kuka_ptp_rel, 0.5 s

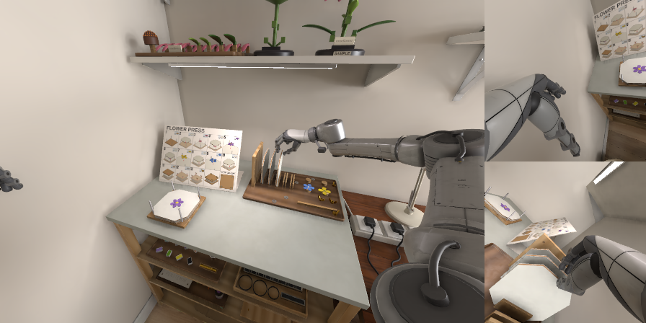R joints 61 91 -82 76 0 34 75, 701 -537 189, 47 11 -87, 64 64 43, 17, tips 16 34 135, 25 67 136, 7 67 135, -11 43 71. L joints 96 85 -74 104 -93 72 -137, 602 298 306, 0 0 -100, -100 0 0, 104, tips 9 10 133, 25 -112 135, 6 -113 135, -11 -113 131. Torso joints 685. Base. Head -27 30. Camera 136 -42 558, 77 -39 -51, -45 -89 0

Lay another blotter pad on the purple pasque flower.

R: PTP_REL {A1 -1.37, A2 -0.61, A3 0.20, A4 0.54, A5 0.01, A6 -1.75, A7 -0.99}
R: GRIP(16.8)
